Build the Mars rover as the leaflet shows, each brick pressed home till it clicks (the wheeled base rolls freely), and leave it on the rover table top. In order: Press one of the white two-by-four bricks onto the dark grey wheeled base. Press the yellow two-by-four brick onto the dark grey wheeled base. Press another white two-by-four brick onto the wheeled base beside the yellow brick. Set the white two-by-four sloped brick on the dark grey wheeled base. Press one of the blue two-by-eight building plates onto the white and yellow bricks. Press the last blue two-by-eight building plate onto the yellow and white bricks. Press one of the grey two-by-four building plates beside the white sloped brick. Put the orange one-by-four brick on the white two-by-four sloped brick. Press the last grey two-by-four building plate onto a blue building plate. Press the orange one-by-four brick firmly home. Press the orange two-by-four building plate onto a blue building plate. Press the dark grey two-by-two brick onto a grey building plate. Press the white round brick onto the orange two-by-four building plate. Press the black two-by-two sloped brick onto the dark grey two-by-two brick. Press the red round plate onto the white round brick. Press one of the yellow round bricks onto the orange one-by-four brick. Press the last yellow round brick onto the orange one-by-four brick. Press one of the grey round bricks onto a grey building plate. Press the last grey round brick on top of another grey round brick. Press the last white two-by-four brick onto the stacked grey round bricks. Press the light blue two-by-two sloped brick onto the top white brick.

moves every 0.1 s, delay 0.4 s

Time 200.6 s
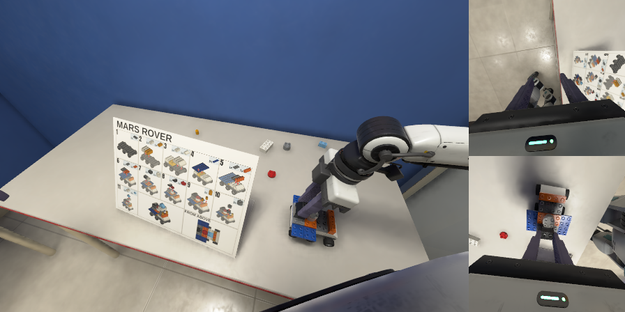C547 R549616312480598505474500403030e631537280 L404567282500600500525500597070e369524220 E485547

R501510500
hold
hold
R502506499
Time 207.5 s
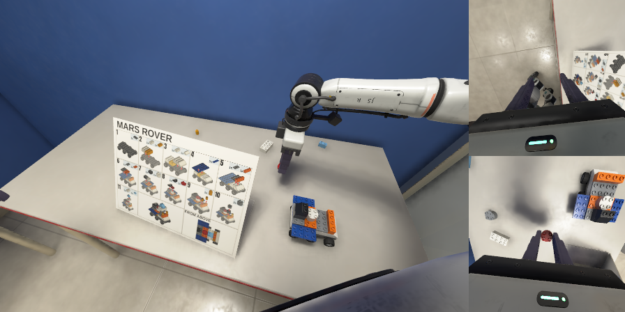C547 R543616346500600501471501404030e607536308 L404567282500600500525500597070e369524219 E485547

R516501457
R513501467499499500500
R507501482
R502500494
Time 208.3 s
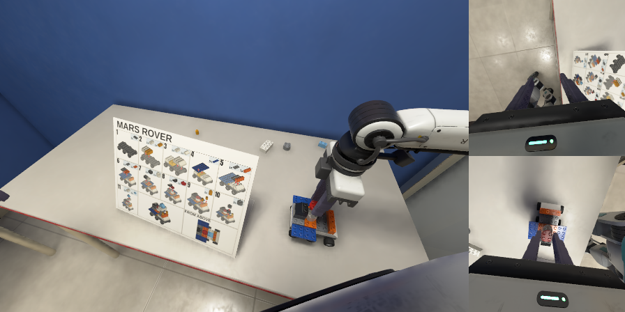C547 R556612311500600501475501403030e627535286 L404567282500600500525500597070e369524220 E485547

R502509500
R501509500500499500500
R500507500
R499509500
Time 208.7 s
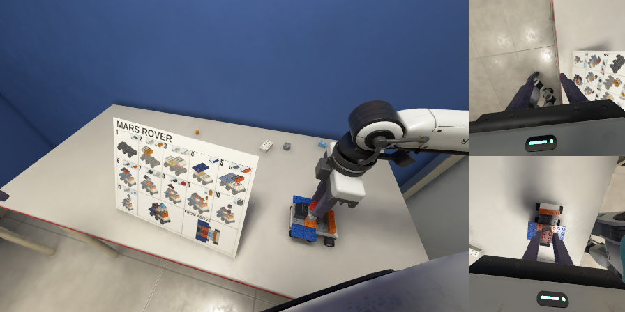C547 R557612310500600500475500403030e627535286 L404567282500600500525500597070e369524220 E485547

R499511500
R500509501
R500505500
R500502500
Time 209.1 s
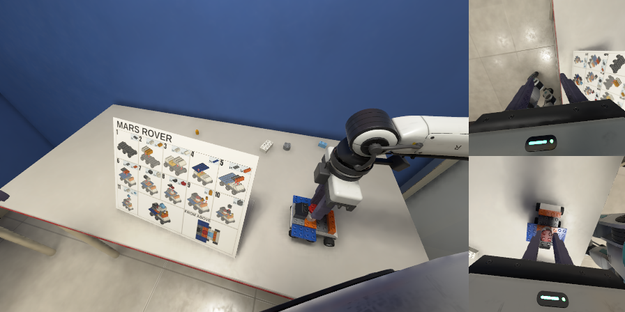C547 R557616310500600500476500403030e627536286 L404567282500600500525500597070e369524220 E485547

hold
hold
hold
hold
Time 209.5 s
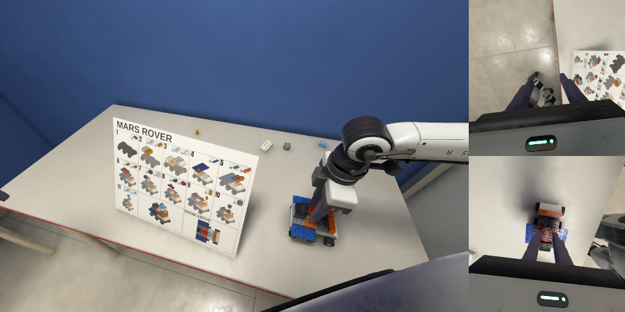C547 R557619311500600500476500403030e627537287 L404567282500600500525500597070e369524220 E485547

R500505500
R500508500
R501510500
R501510500
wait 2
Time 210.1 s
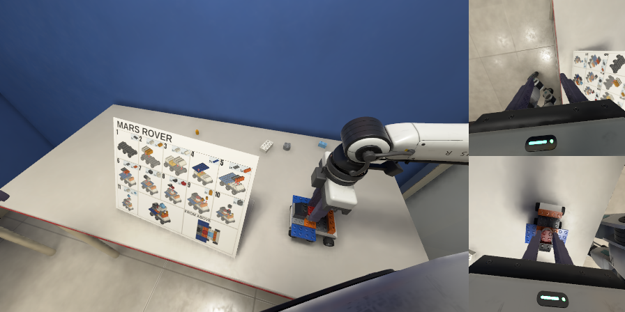C547 R557619311500600501476501403030e627537287 L404567282500600500525500597070e369524220 E485547

R502505499
R503502499
R502501499
hold
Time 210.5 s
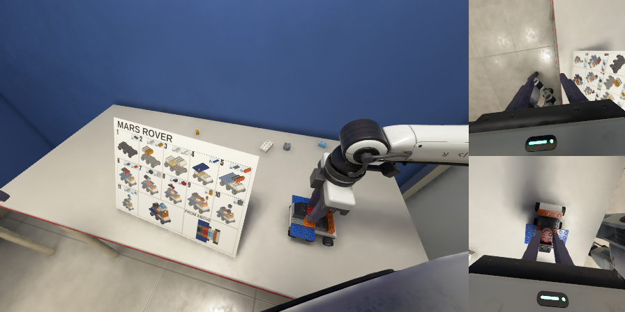C547 R556620311500600501477501403031e627537288 L404567282500600500525500597070e370524220 E485547

R500501500
hold
hold
R501501500499500500513
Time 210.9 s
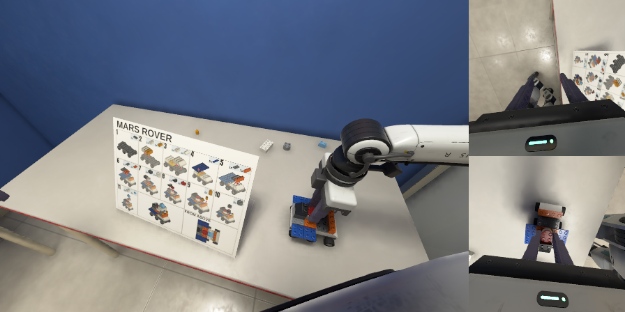C547 R557620311500600501476500403031e627537287 L404567282500600500525500597070e369524220 E485547

hold
hold
hold
hold
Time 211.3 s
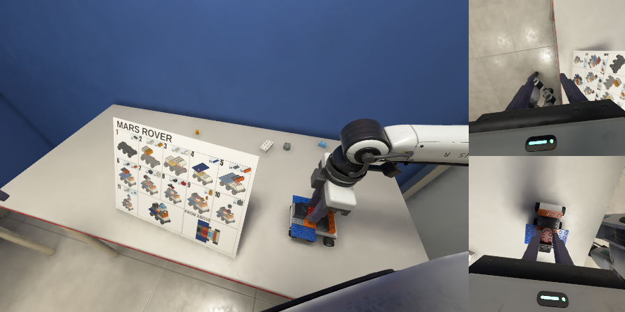C547 R557620311500600500476500403031e627537287 L404567282500600500525500597070e369524220 E485547

R500500500
R500499500
R500493500
R500485500501500500469
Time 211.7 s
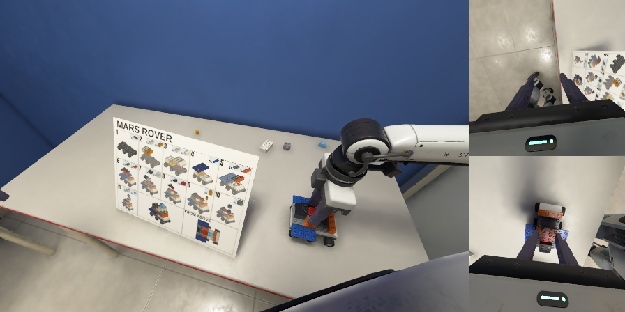C547 R557620311500600500476500403044e627537287 L404567282500600500525500597070e369524220 E485547

R500481500501501500500
R499482500
R492487502
R485494504
R484500504
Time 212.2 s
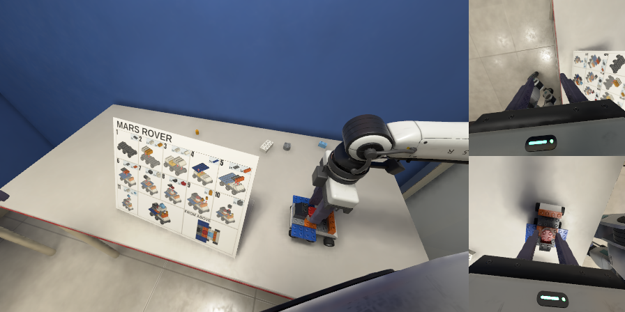C547 R557617311500600500476500403044e627537286 L404567282500600500525500597070e369524219 E485547

R488503503
R494504501
R499505500
R500505500
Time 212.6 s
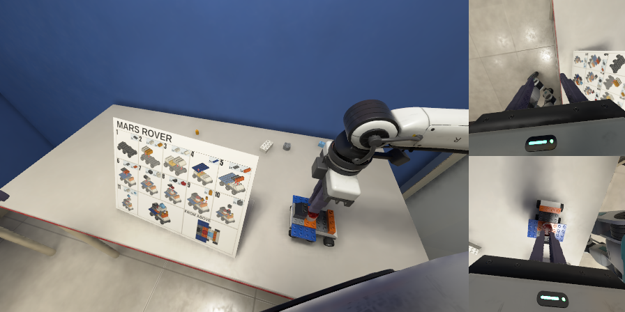C547 R553611311500600500476500403013e625535289 L404567282500600500525500597070e369524220 E485547

R500505500
R500506500
R500508500e500500502
R501511500e499500502
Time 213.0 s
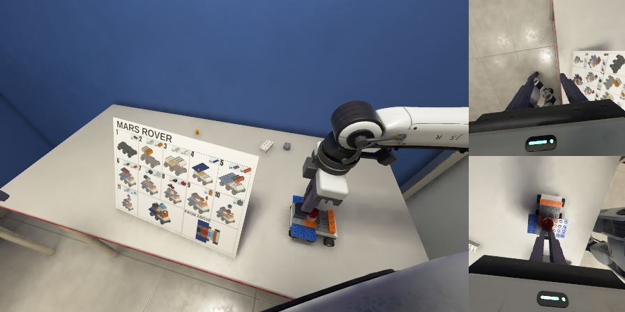C547 R550613312500600500476500403013e622536293 L404567282500600500525500597070e369524220 E485547

R502514500
R502515500
R503514499
R503509499
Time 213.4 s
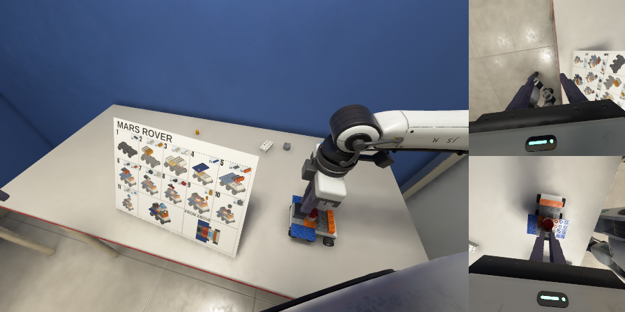C547 R550615312500600501476501403013e622536293 L404567282500600500525500597070e369524220 E485547

R503503499
R502501500
R501501500
hold
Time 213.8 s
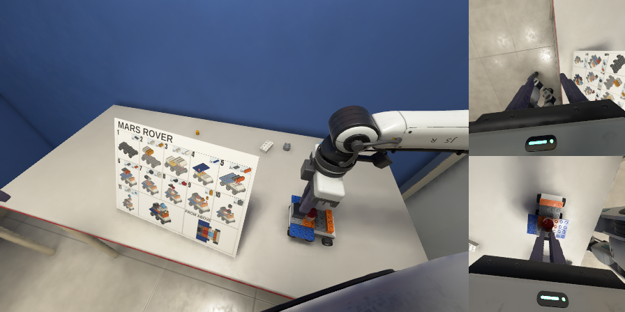C547 R550615313499600501476501403013e622536294 L404567282500600500525500597070e370524220 E485547

hold
hold
R500499500
R500490501
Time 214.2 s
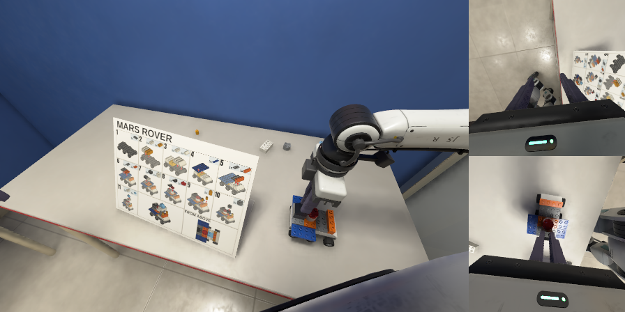C547 R550614312500600500476500403013e622536293 L404567282500600500525500597070e369524220 E485547

R499478503500500500525
R495470510
R489469520
R483478531
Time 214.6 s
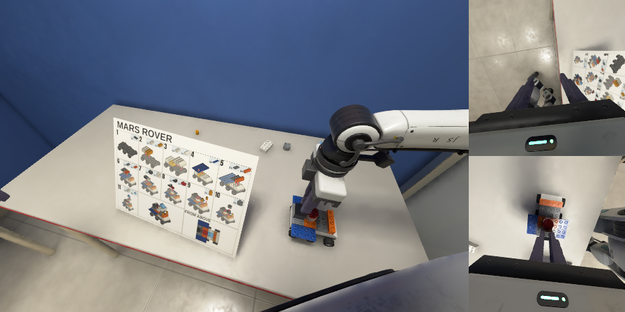C547 R550614312500600500476500403013e622536293 L404567282500600500525500597070e369524219 E485547

R480488538e475489524
R479495540
R480499539
R483501533
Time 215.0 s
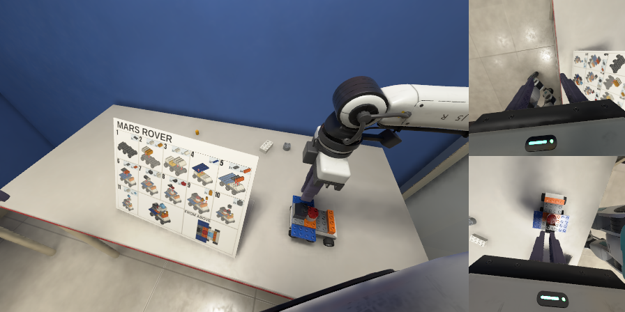C547 R548603317500600500475500403020e620532295 L404567282500600500525500597070e369524220 E485547

R487501526
R492500514
hold
hold
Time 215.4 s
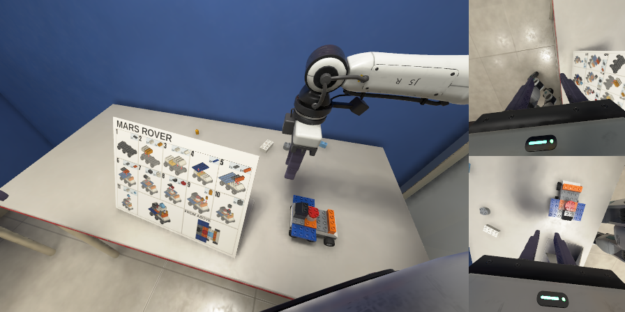C547 R539599333500600499476500403038e609528306 L404566282500600500525500597070e369524220 E485547

R501501500
hold
hold
R500500500 B500500498
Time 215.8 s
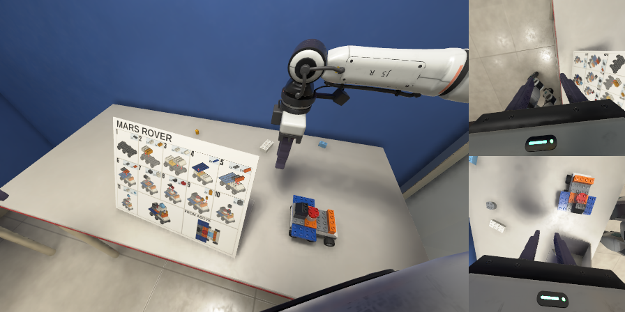C547 R535599340500600500476500403038e604528309 L404567282500600500525500597070e369524220 E485547

B500500491
B500500482
B500500473
R501500500 L501500501 B500500464
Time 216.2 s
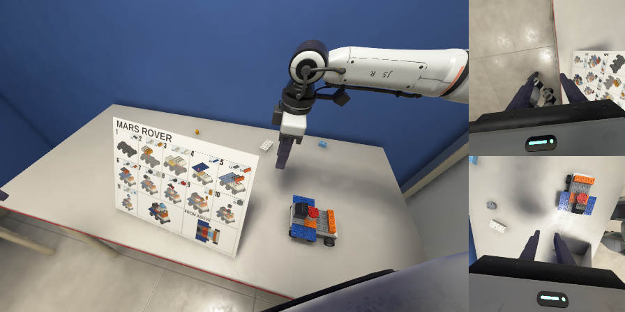C547 R535599340500600500476500403038e604529309 L404567282500600500525500597070e369524220 E485547

B500500455
B500500447
B500500441
R501500500 B500500435
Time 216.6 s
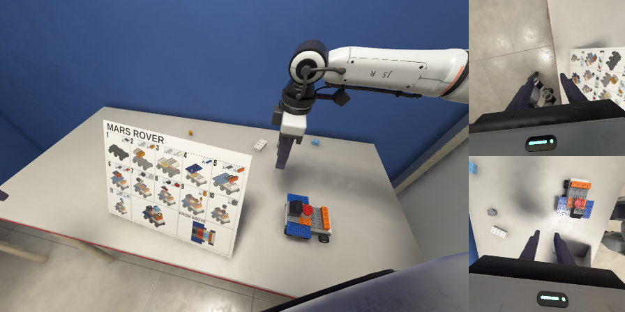C547 R536599340500600500476500403038e604529309 L404567282500600500525500597070e369524220 E485547

B500500429
L501500501 B500500425
B500500422
B500500420
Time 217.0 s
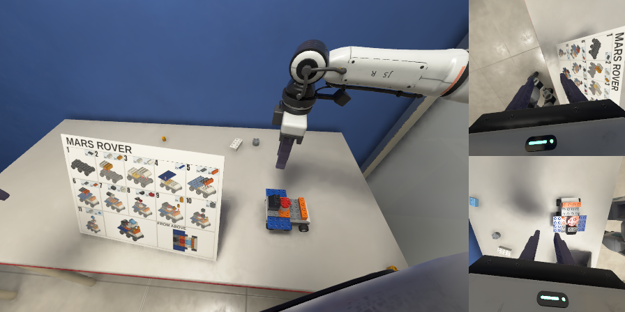C547 R536599340500600500475500403038e604529309 L404567282500600500525500597070e369524220 E485547

B500500419
B500500420
B500500421
B500500423
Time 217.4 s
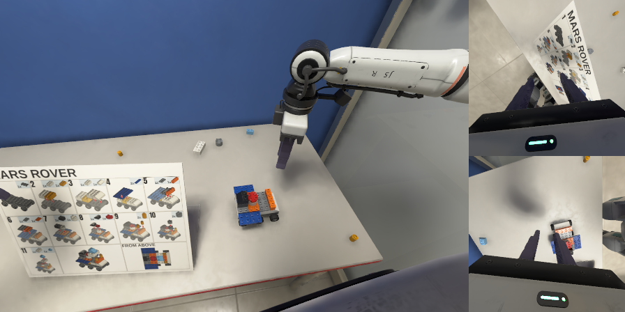C547 R536599340500600500475500403038e604529309 L404567282500600500525500597070e369524220 E485547

B500500427
B500500432
B500500437
B500500443
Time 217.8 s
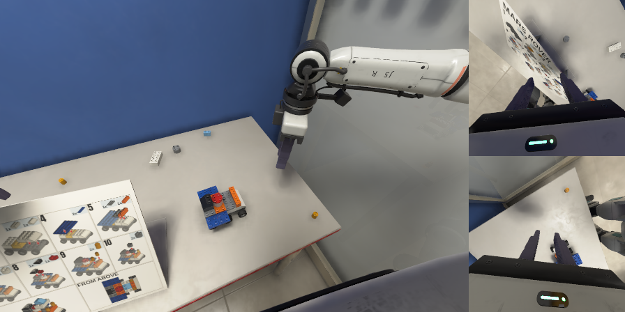C547 R536599340500600500476500403038e604529309 L404567282500600500525500597070e369524220 E485547

B500500451
L499500499 B500500459
R499500500 B500500467
B500500476
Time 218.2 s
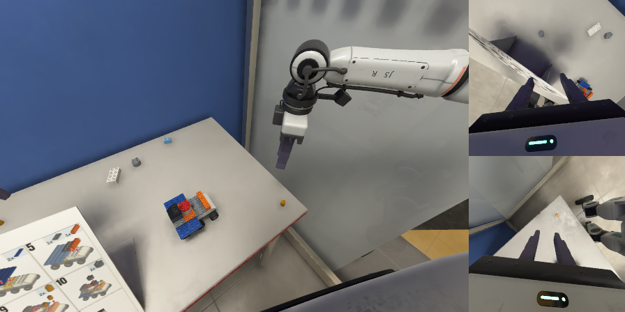C547 R536599340500600500476500403038e604529309 L404567282500600500525500597070e369524220 E485547

R499500500 B500500486
R499500500 L499500499
hold
hold
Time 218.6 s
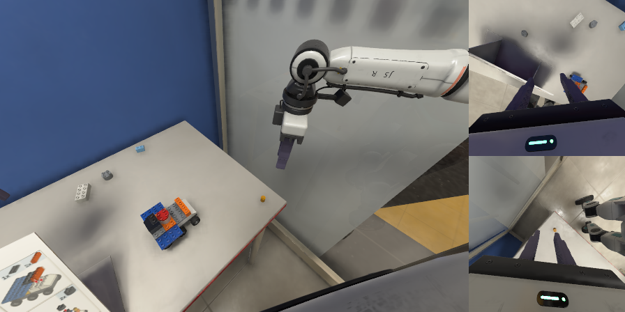C547 R536599340500600500476500403038e604529309 L404567282500600500525500597070e369524220 E485547

hold
R499500499
R490500494500502500500
R482502489500503500500
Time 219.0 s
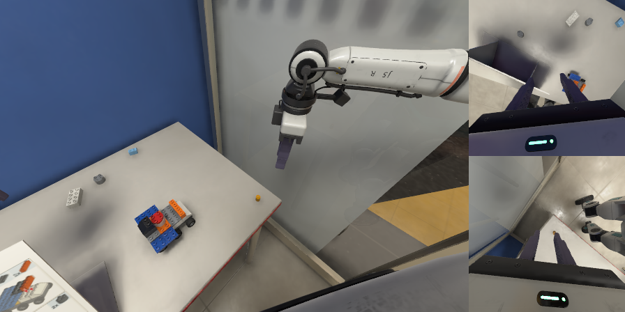C547 R535599340500600500476500403038e604529309 L404567282500600500525500597070e369524220 E485547

R478512487500504500500
R480523488500506500500
R486534492500506500500
R490542495500506500500
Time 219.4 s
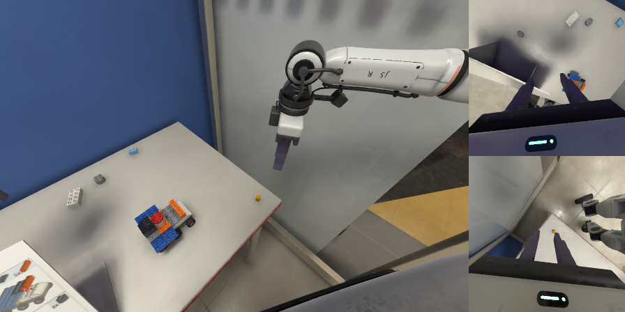C547 R533599339500600500474500404038e603529310 L404567282500600500525500597070e369524220 E485547

R494543496500506501500
R496540497500506501500
R498534498500505500500e495513502
R498527499500504500500e495509502
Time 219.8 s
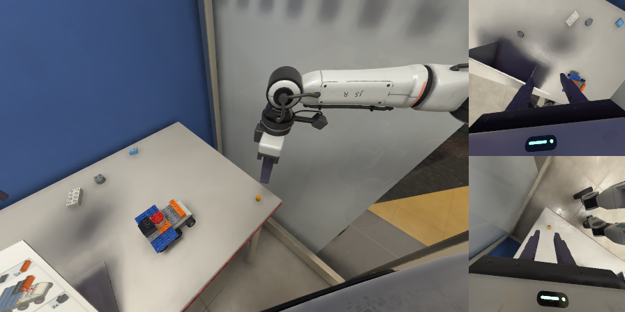C547 R525611334500600500466500406038e597532313 L404567282500600500525500597070e369524220 E485547

R498515499
hold
hold
hold
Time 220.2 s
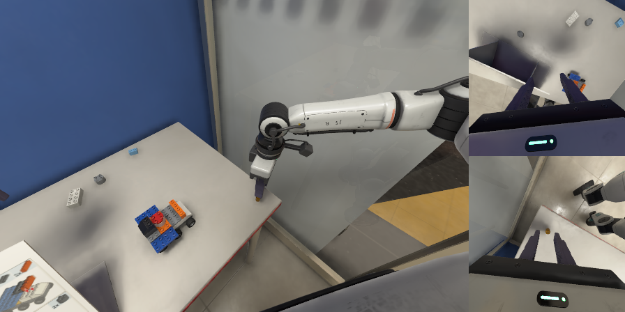C547 R524628333500600499458500409038e594540315 L404567282500600500525500597070e369524219 E485547

hold
R499507500
R498514499
R499516499
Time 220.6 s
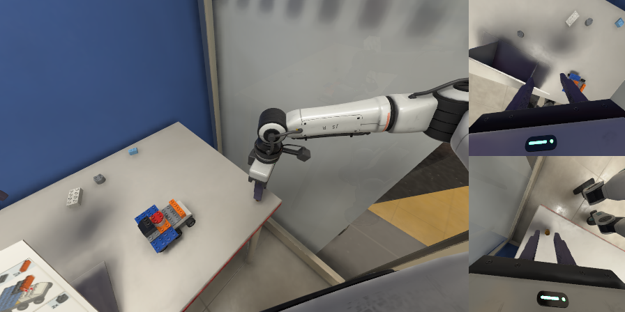C547 R523629333500600500457500410038e593541315 L404566282500600500525500597070e369524220 E485547

R499513500
R499513500
R500512500
R501507500
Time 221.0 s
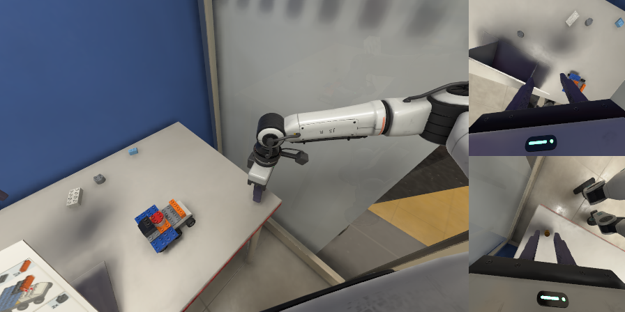C547 R523633333500600500457500410038e592542315 L404566282500600500525500597070e369524220 E485547

hold
R500500500
R500500500500500500462
hold
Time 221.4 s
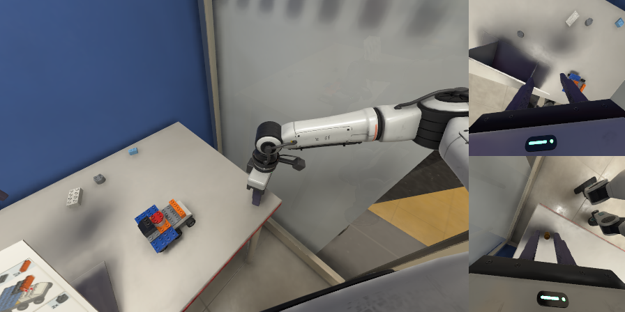C547 R523638333500600500457500410038e591545316 L404566282500600500525500597070e369524220 E485547

hold
hold
hold
hold
R500499500
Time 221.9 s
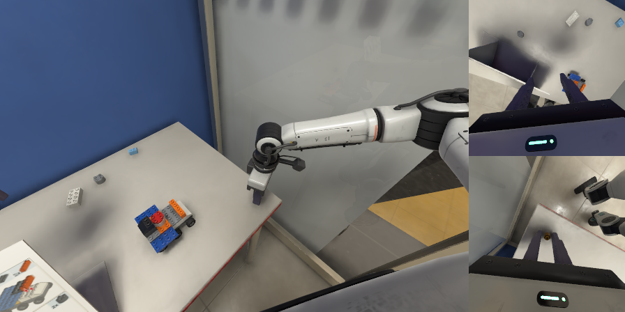C547 R523639333500600500457500410017e591545315 L404566282500600500525500597070e369524220 E485547

R500493500
R500486500
R500483500
R500483500
R499490500
R500497500
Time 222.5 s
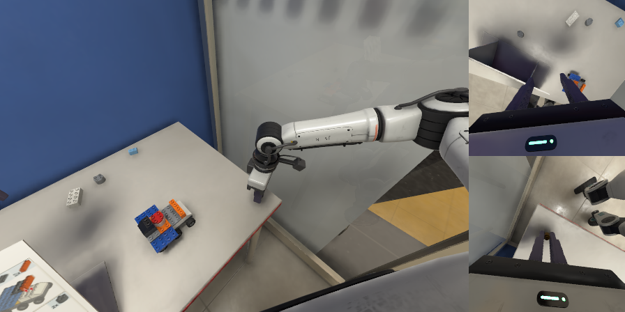C547 R523637333500600500457500410014e591545315 L404566282500600500525500597070e369524220 E485547

R500500500
hold
R499498499
R494488498500494500500
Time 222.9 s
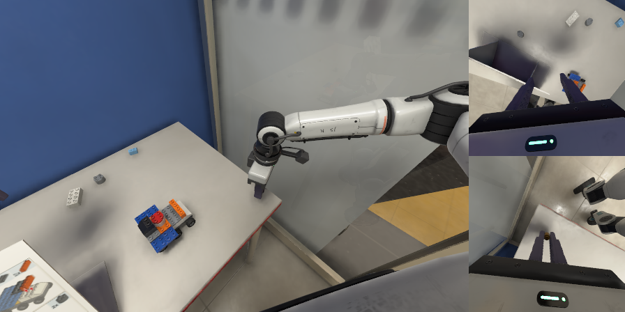C547 R523631333500600500457500410014e592542315 L404566282500600500525500597070e369524220 E485547

R487477496500486500500
R479468493500480500500
R472465490500477500500e479481508 Le500500500
R464468487500475500500
R458474485500473500500
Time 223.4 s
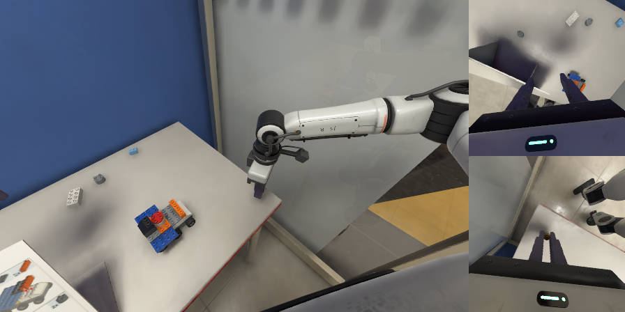C547 R522629332500600500461500408014e592541315 L404566282500600500525500597070e369524220 E485547

R453484484500473500500
R451491483500474500500
R450496482500473500500
R450499483500473501500
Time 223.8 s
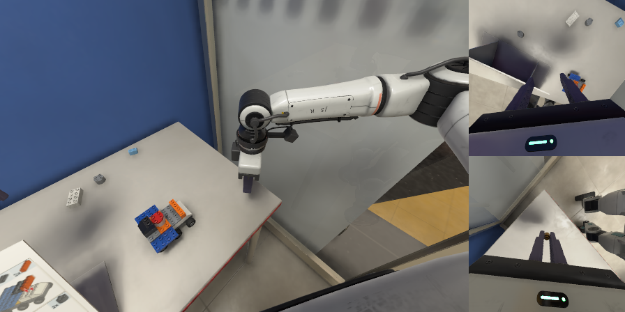C547 R510615328500600500493500400014e583534319 L404567282500600500525500597070e369524220 E485547

R451500483500474501500
R453500484500476501500
R460500486500479501500
R469500489500484501500
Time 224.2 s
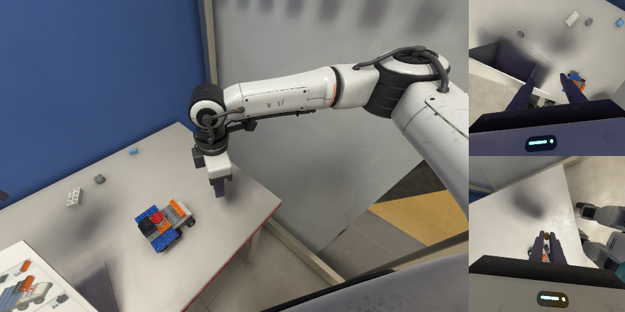C547 R489610321501600500534500406014e563533322 L404567282500600500525500597070e369524220 E485547

R483500494500491501500
hold
R500500500
hold
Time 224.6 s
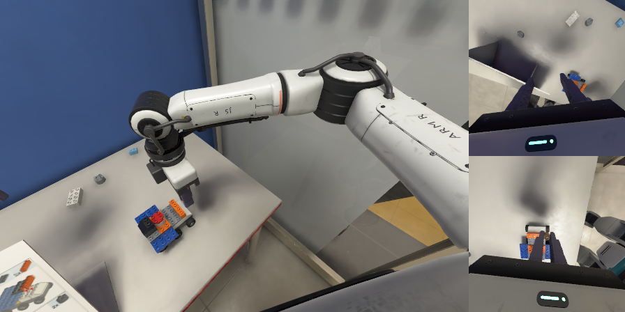C547 R469610314501600500565499424014e543534319 L404567282500600500525500597070e369524220 E485547

hold
R500507501
R500513501
R500515500
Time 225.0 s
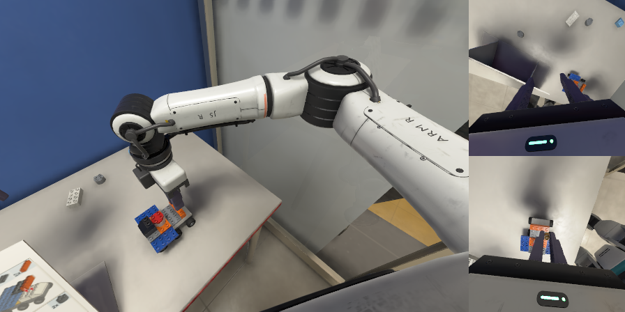C547 R464610312500600500571500430014e539535318 L404567282500600500525500597070e369524220 E485547

R500515500
R501515501
R500514501
R500510500
